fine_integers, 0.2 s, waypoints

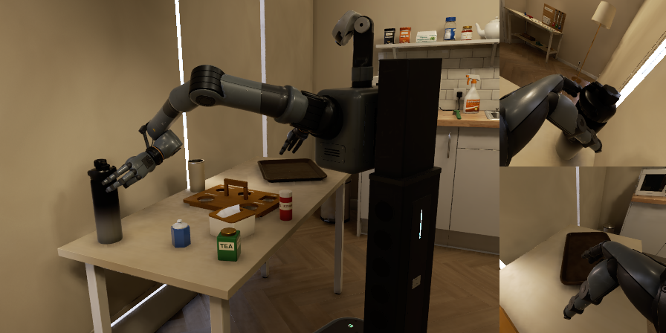R 518 -122 923, 48 31 -82, 55 -84 0, 96, tips 17 -13 122, 29 106 123, 6 107 125, -18 107 121. L 489 650 945, 45 74 -51, 86 -52 0, 96, tips 17 13 122, 29 -105 124, 6 -107 125, -13 -40 66. Base. Camera -720 1089 1269, 75 -62 -24, -64 -77 -3
51766,-12187,92296,-27271,-8119,-8579,9600,1687,-1273,12193,2906,10601,12348,560,10704,12460,-1797,10683,12107,48887,65003,94498,-20654,-11653,-11818,9600,1701,1280,12192,2893,-10471,12393,560,-10658,12473,-1308,-3989,6641,0,0,0

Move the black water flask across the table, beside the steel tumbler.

51749,-12191,92336,-27270,-8118,-8579,9600,1682,-1267,12195,2905,10593,12350,560,10697,12462,-1797,10676,12109,50274,67273,92096,-20692,-11619,-11958,9600,1720,1352,12207,2952,-10667,12377,560,-10677,12470,-1318,-3980,6640,81,0,-4
